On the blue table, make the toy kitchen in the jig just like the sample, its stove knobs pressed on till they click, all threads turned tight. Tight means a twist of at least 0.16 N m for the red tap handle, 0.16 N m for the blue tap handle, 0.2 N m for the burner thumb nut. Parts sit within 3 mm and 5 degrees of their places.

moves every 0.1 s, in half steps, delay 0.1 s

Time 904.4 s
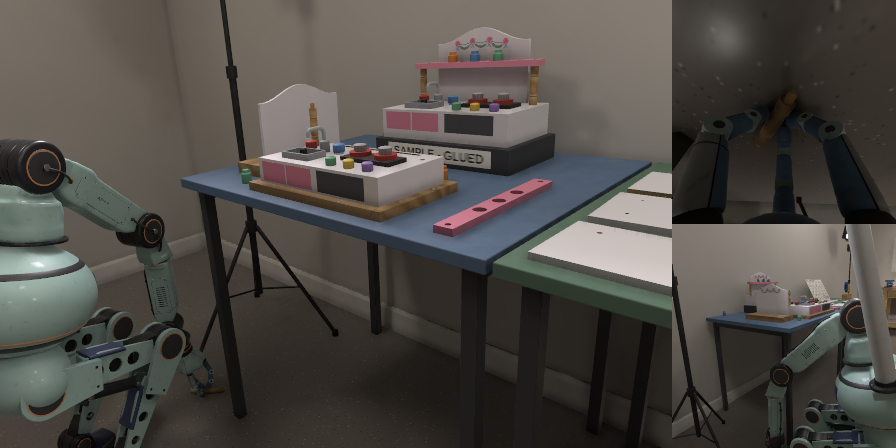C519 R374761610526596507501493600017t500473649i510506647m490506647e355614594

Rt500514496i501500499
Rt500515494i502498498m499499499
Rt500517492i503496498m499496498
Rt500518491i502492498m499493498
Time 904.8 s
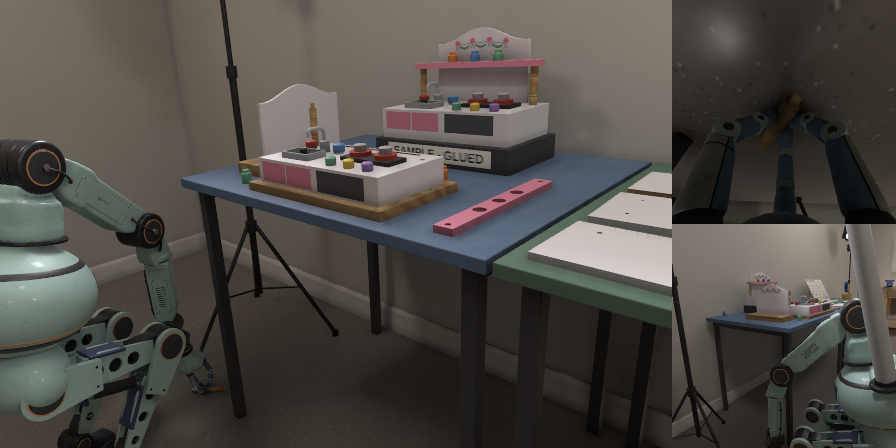C519 R374761610526596507501493600015t500481648i510510647m490509647e355614594

Rt500518491i499490498m500490497
Rt500517491m501489497
hold
R500496500
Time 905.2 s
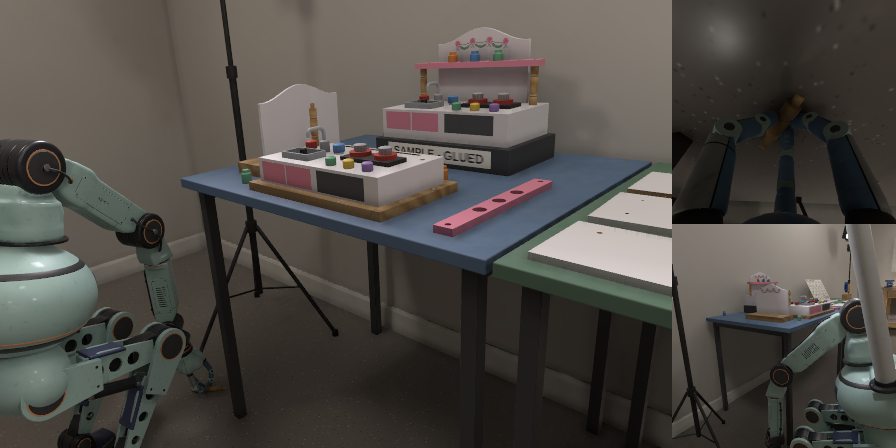C519 R374761610525596507501493600015t500483647i511510647m490510647e355614594

R500492500
R500488500
R500484500
R500478500
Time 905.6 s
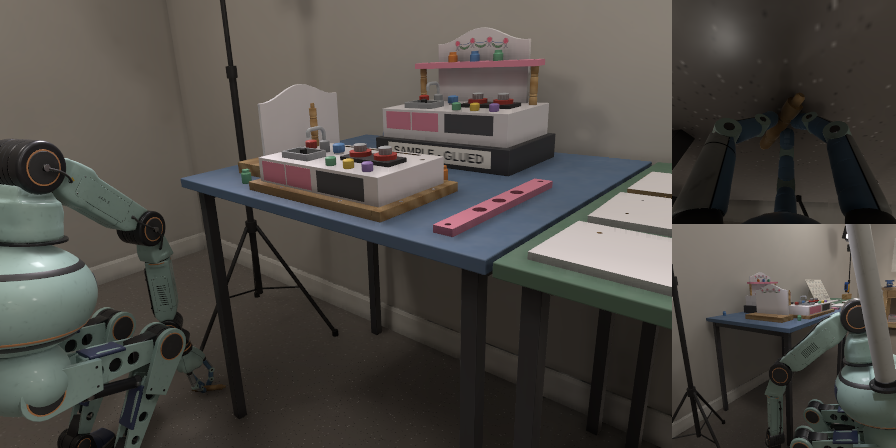C519 R374759610526596507501493600015t500484647i512510647m490510647e356612596

R500474500
R501476499
R500478500
R500486500
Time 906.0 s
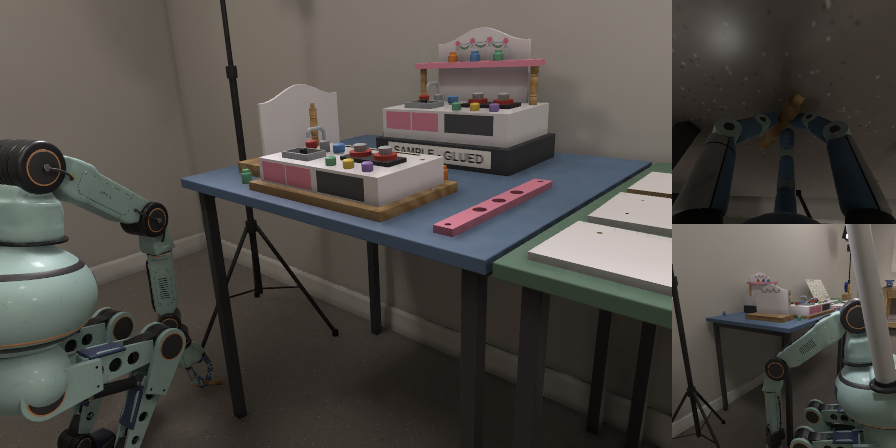C519 R374754610526596507501493600015t500484647i512510647m490510647e358607599

R500494500
R500498500
R500498500
hold
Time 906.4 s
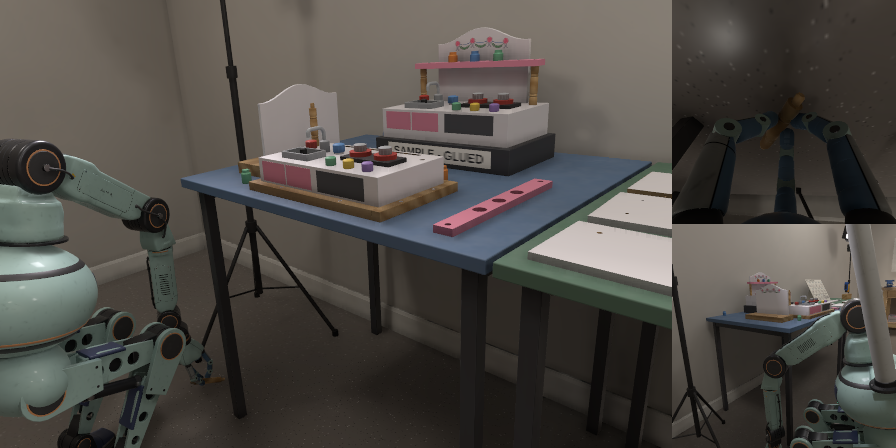C519 R374752610526596507501493600015t500484647i512510647m490510647e358604601

hold
hold
R500494500
R500488500
R500480500
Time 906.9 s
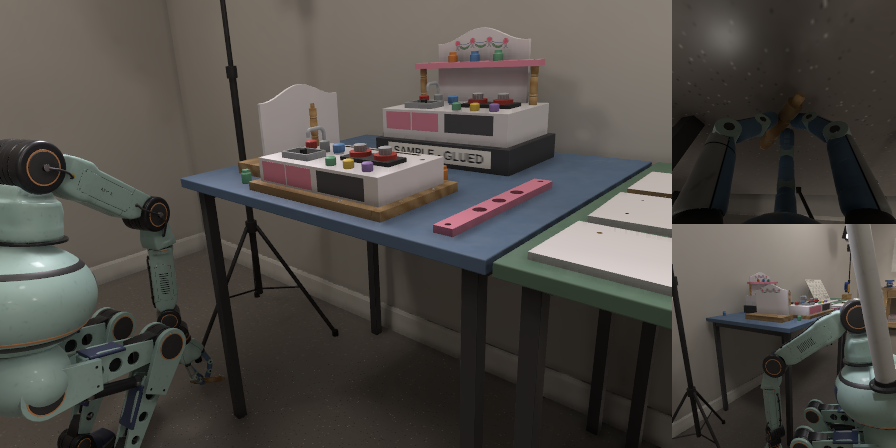C519 R374751610526596507501493600015t500484647i512510647m490510647e358604601

R500470500
R500464500
R499462499
R500462500
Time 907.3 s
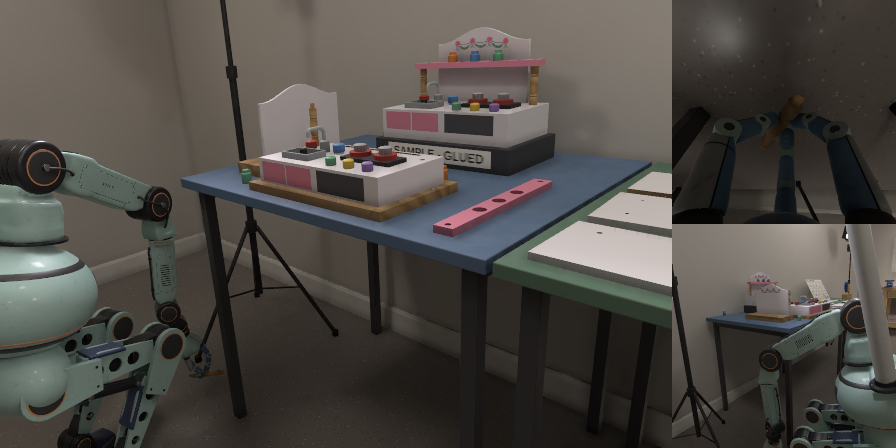C519 R374744610526596507501493600015t500484647i512510647m490510647e360598605

R500462500
R500468500
R500474500
R500482500
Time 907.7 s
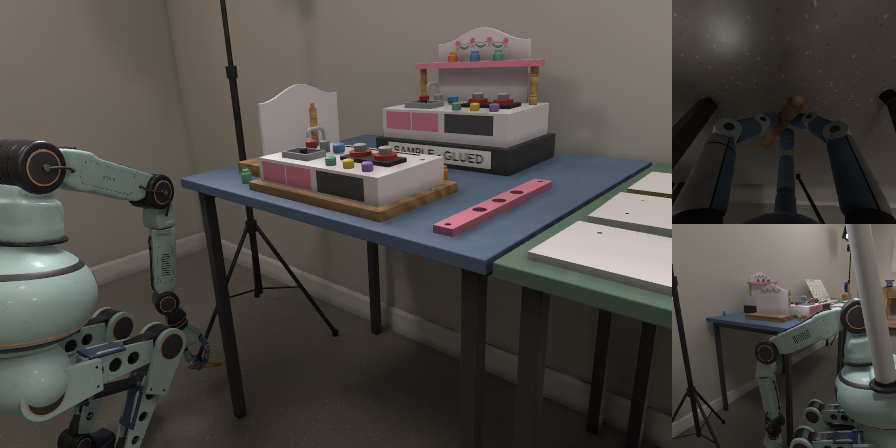C519 R374737610525596507501493600015t500484647i512510647m490510647e362590608

R500488500
hold
hold
hold
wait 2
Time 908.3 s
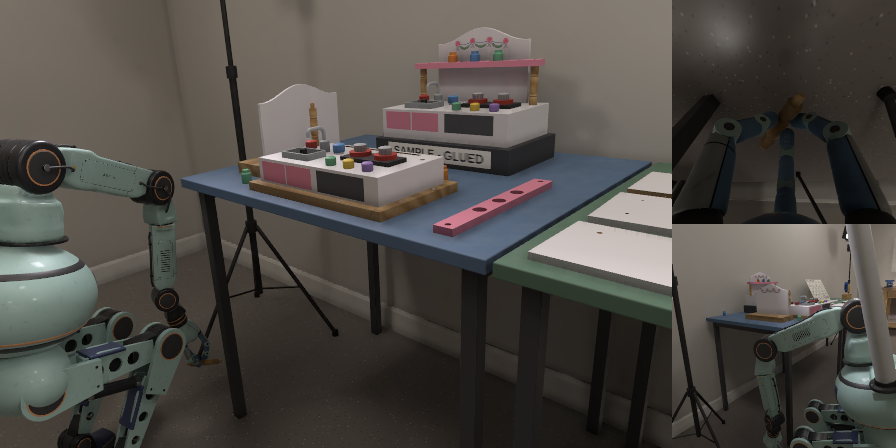C519 R374735610526596507501493600015t500484647i512510647m490510647e362587609

R497476508
R491450517
R486428526
R484412533
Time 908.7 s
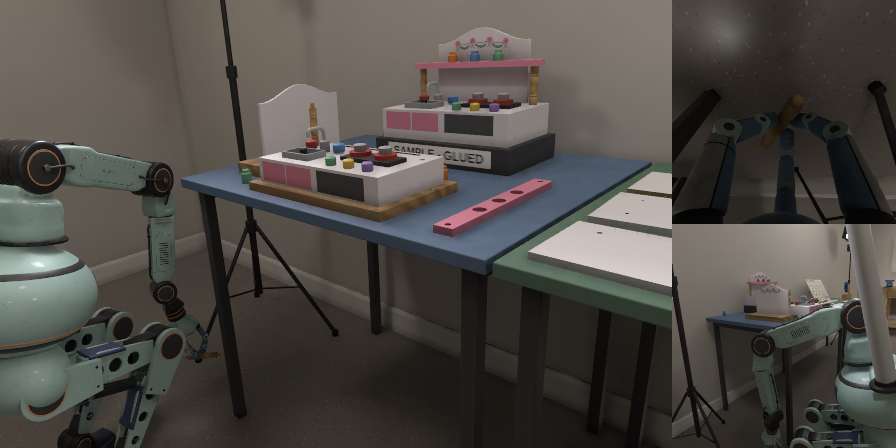C519 R373727612526596507501493600015t500484647i512510647m490510647e362582612

R484402536
R483398535
R484400533
R486400532
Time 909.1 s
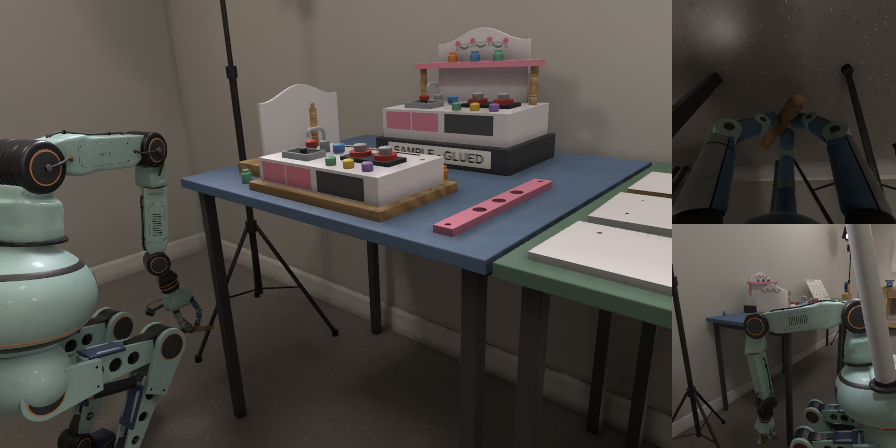C519 R369706620526596507501492600015t500484647i512510647m490510647e359561618

R487400531
R487396531
R487396528
R489396526
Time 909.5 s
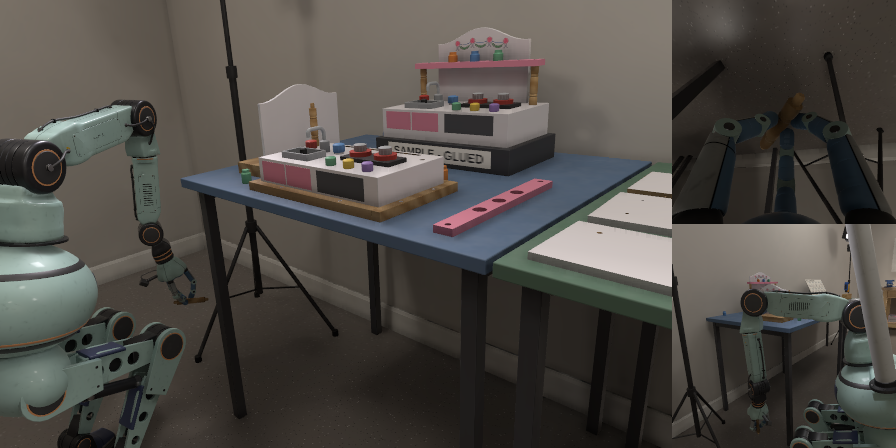C519 R366683627526596507501492600015t500484646i512510647m490510647e355539619

R490398525
R490396525
R492396524
R492394524
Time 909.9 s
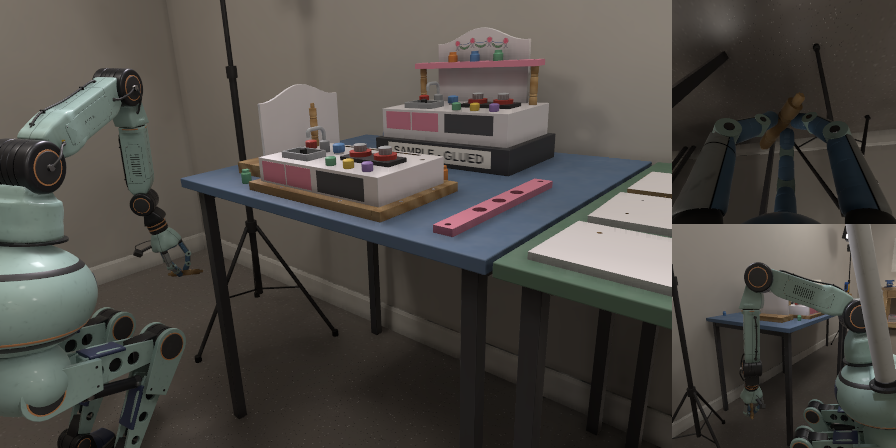C519 R364660632526596507501492600015t500484646i512510647m490510647e351517614

R492398521
R495394518
R498394515
R498394513
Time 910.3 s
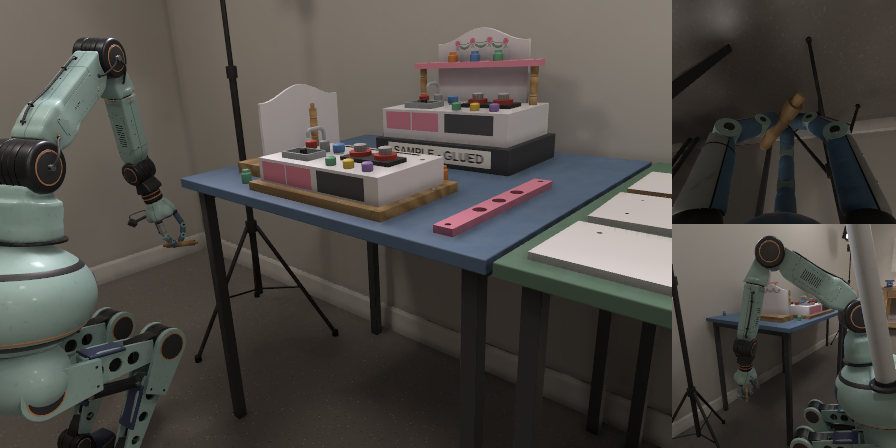C519 R363637637526596508501492600015t500484646i512510647m490510647e347497604

R498396510
R501396507
R504392504
R504392502
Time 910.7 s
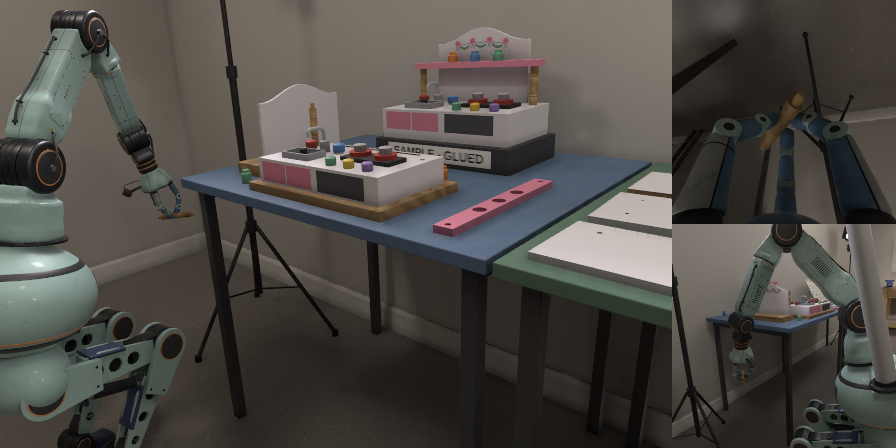C519 R363614639526596508501492600015t500484646i512510647m490510647e344481590

R506394497
R507392496
R509394495
R507396493
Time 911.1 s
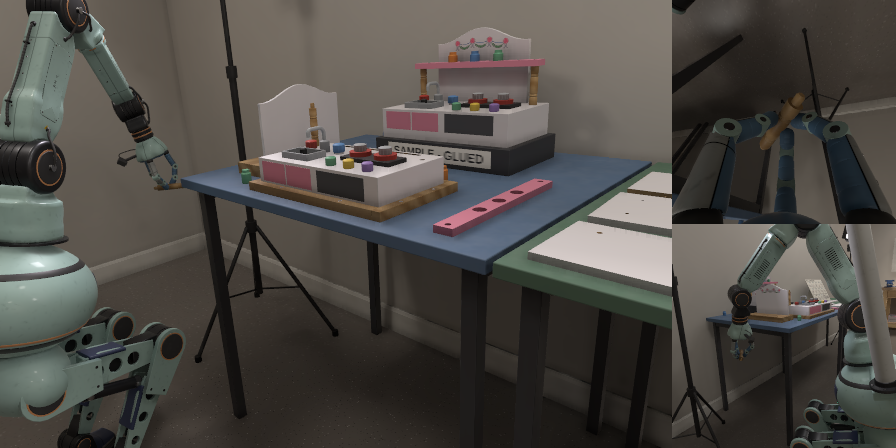C519 R364590638526596508501492600015t500484646i512510647m490510647e342470574

R507396493
R509394495
R509394495
R509396495
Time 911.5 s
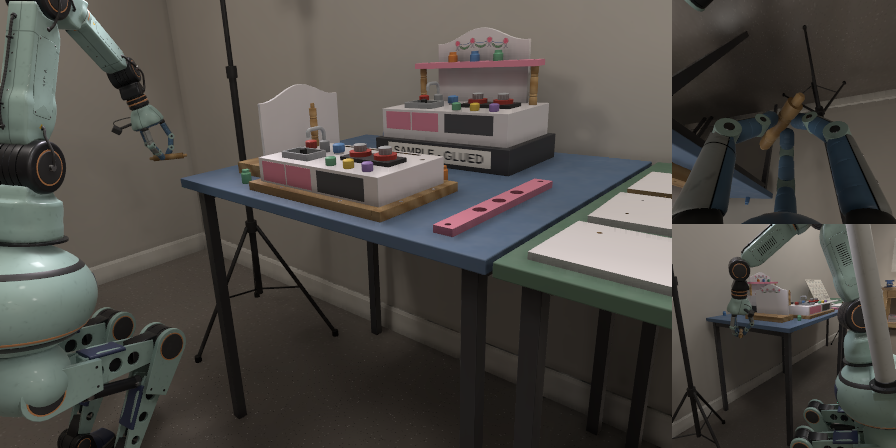C519 R366566637526596508501492600015t500484646i512510647m490510647e340463559

R509402495
R509412495
R507430496
R503454497
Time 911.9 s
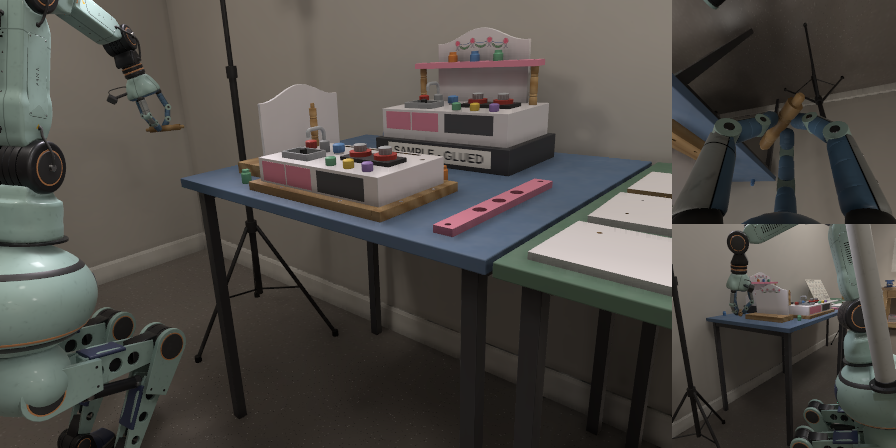C519 R368546636526596508501492600015t500484646i512510647m490510647e339460549

R501476499
hold
hold
hold
R500498500
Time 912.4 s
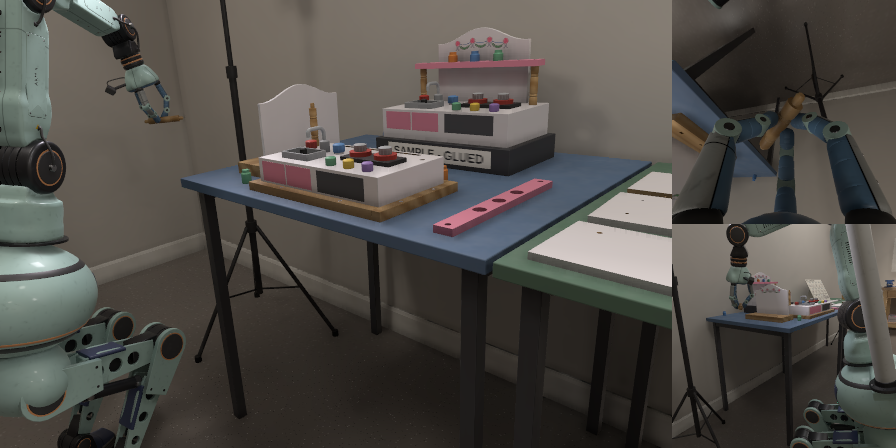C519 R368541636526596507501492600015t500484646i512510647m490510647e338460547

R500488500e500492503
R500474500e499480501
R499462499e497468500
R499450499e494462497
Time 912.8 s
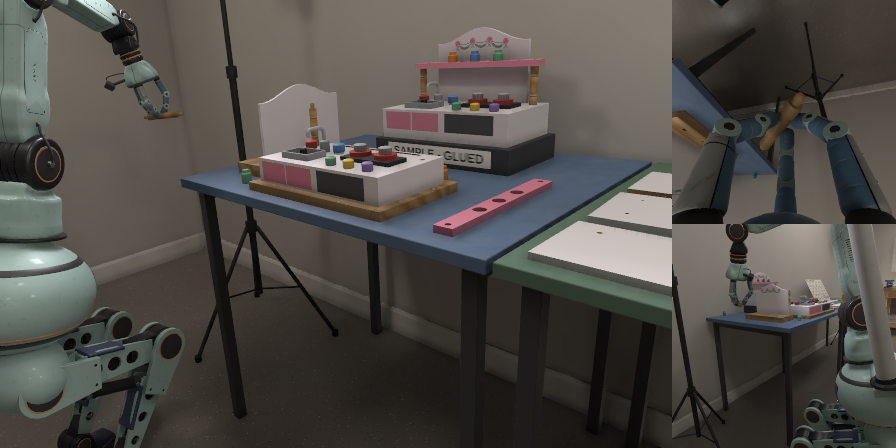C519 R368537635526596507501492600015t500484646i512510647m490510647e338458547

R499444499e494460497
R500450500e494460500
R500456500e496458501
R500460500e494456503
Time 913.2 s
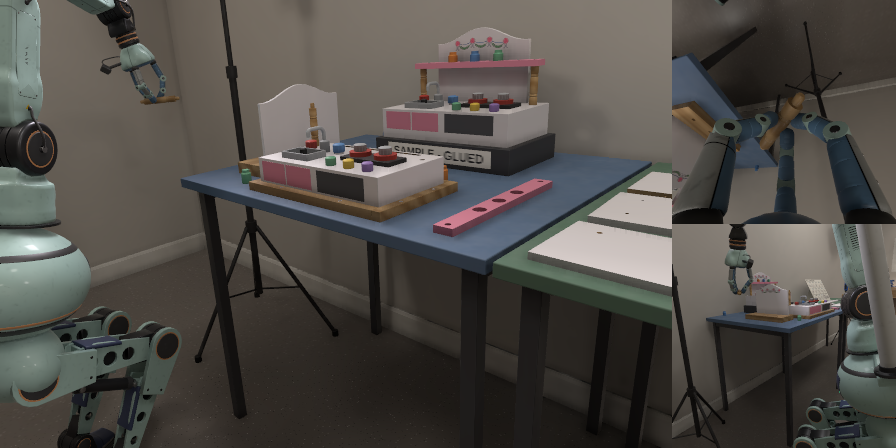C519 R368526635526596507501492600015t500484646i512510647m490510647e337449546

R500460500e494456503
R501460501e494456503
R501460501e494458503
R500462500e496458501
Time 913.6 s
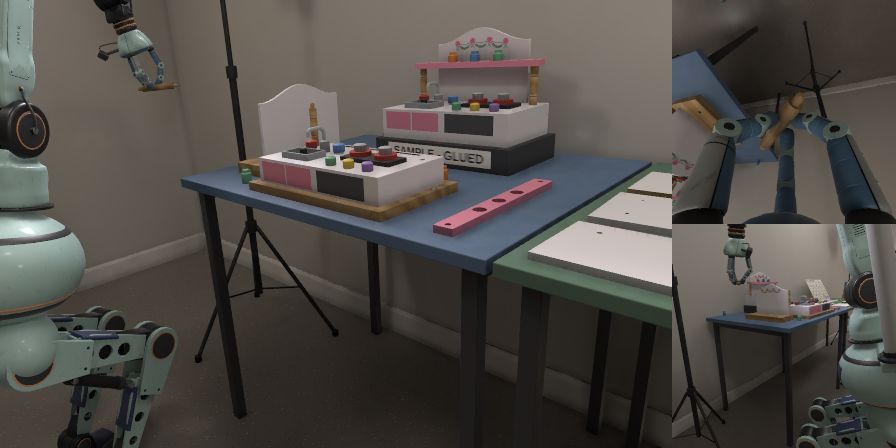C519 R368517635526596507501492600015t500484646i512510647m490510647e336439547

R500460500e496458501
R501462501e497458503
R501466501e498460504
R501470501e498460504
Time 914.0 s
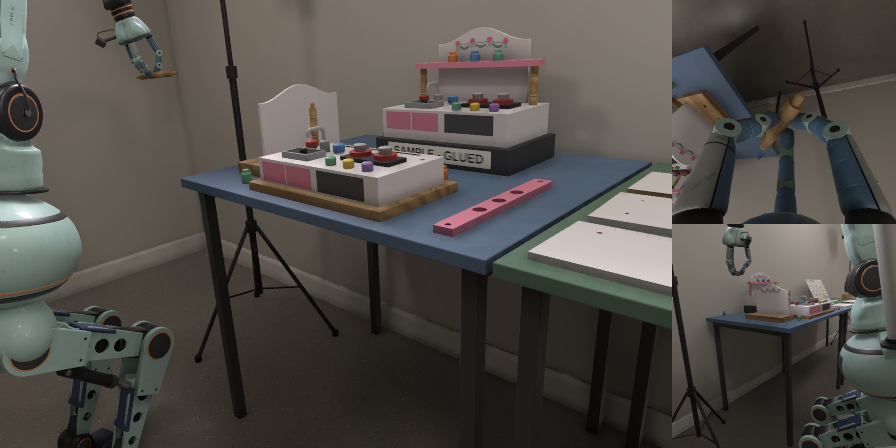C519 R368508635526596507501493600015t500484646i512510647m490510647e335430547

R500482500e500472506
R500496500
hold
hold
